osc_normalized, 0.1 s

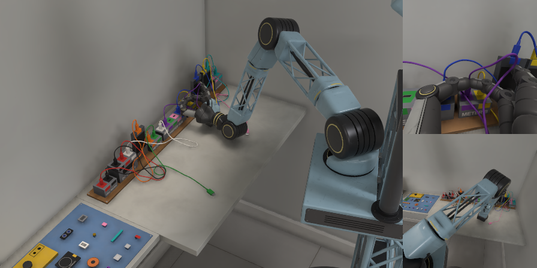R 753 -502 903, 88 -47 5, -47 -88 7, 0, tips 0 -11 160, 30 95 176, 0 7 163, -30 96 175. Base. Camera 122 1434 2290, 22 -76 -61, -96 -27 -2

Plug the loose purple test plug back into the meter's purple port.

[0.006, -0.003, 0.018, 0.000, 0.000, 0.000, 1.00, 0.000, 0.000, 0.000, 0.000, 0.000, 0.000, 0.000, 0.000, 0.000, 0.000, 0.000, 0.000, 0.000, 0.000, 0.000]
